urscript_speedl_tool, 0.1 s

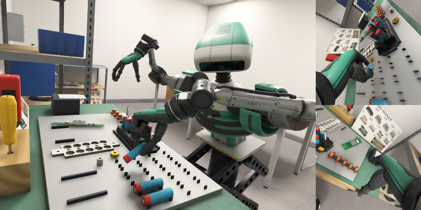R -132 128 971, 1 100 0, -85 0 -53, 96, tips 15 -12 123, 21 106 124, 4 106 125, -13 107 122, -28 104 102. L -17 244 498, -32 94 -15, 72 14 -68, 7, tips 15 -31 124, 16 -61 125, 7 -44 65, -10 -41 58, -22 -41 53. Base. Camera 313, 3 24 97, 99 -13 0

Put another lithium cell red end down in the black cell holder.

speedl(in_tool([0.000, 0.000, 0.000, 0.00, 0.00, 0.00]), a=5) # right
rq_move(0) # right
set_thumb([0.000, 0.000, 0.000]) # right
set_index([0.000, 0.000, 0.000]) # right
set_middle([0.000, 0.000, 0.000]) # right
set_ring([0.000, 0.000, 0.000]) # right
set_little([0.000, 0.000, 0.000]) # right
speedl(in_tool([0.043, -0.125, -0.040, 0.06, 0.85, -0.72]), a=5) # left
rq_move(255) # left
set_thumb([0.000, 0.000, 0.000]) # left
set_index([0.000, 0.000, 0.000]) # left
set_middle([0.000, -0.005, -0.010]) # left
set_ring([0.000, -0.005, -0.009]) # left
set_little([0.000, 0.000, 0.000]) # left
set_base([0.000, 0.000, 0.00])
